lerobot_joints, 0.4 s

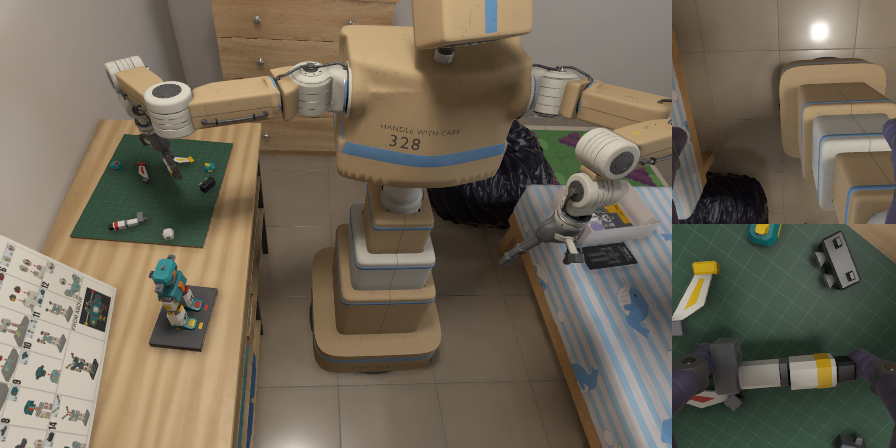R joints 93 69 96 79 82 11 95, -74 -665 881, -11 13 -99, 89 44 -4, 85, tips 0 -51 146, 0 51 147. L joints 115 32 -100 117 -84 19 -96, 346 219 996, 0 0 -100, 0 -100 0, 126, tips 0 75 146, 0 -74 147. Torso joints 495. Base. Camera 844 -315 1784, -61 9 -79, 6 100 7
{"right_j1.pos": 92.5, "right_j2.pos": 69.1, "right_j3.pos": 95.7, "right_j4.pos": 79.1, "right_j5.pos": 81.9, "right_j6.pos": 11.1, "right_j7.pos": 95.3, "right_grip.pos": 67, "right_thumb_x.pos": 0.0, "right_thumb_y.pos": -50.7, "right_thumb_z.pos": 146.3, "right_index_x.pos": 0.0, "right_index_y.pos": 50.8, "right_index_z.pos": 146.9, "left_j1.pos": 114.9, "left_j2.pos": 32.1, "left_j3.pos": -99.6, "left_j4.pos": 116.5, "left_j5.pos": -83.8, "left_j6.pos": 19.2, "left_j7.pos": -96.2, "left_grip.pos": 100, "left_thumb_x.pos": 0.0, "left_thumb_y.pos": 74.6, "left_thumb_z.pos": 146.0, "left_index_x.pos": 0.0, "left_index_y.pos": -74.0, "left_index_z.pos": 146.6, "t1.pos": 495.4, "forward.pos": 0.0, "left.pos": 0.0, "turn_left.pos": 0.0}

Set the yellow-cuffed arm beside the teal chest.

{"right_j1.pos": 90.0, "right_j2.pos": 42.2, "right_j3.pos": 85.5, "right_j4.pos": 107.2, "right_j5.pos": 84.2, "right_j6.pos": 1.9, "right_j7.pos": 89.6, "right_grip.pos": 56, "right_thumb_x.pos": 0.0, "right_thumb_y.pos": 1.5, "right_thumb_z.pos": 130.5, "right_index_x.pos": 0.0, "right_index_y.pos": -20.6, "right_index_z.pos": 114.9, "left_j1.pos": 114.0, "left_j2.pos": 32.1, "left_j3.pos": -100.0, "left_j4.pos": 116.9, "left_j5.pos": -83.3, "left_j6.pos": 18.2, "left_j7.pos": -95.8, "left_grip.pos": 100, "left_thumb_x.pos": 0.0, "left_thumb_y.pos": 74.6, "left_thumb_z.pos": 146.0, "left_index_x.pos": 0.0, "left_index_y.pos": -74.0, "left_index_z.pos": 146.6, "t1.pos": 502.6, "forward.pos": 0.0, "left.pos": 0.0, "turn_left.pos": 0.0}
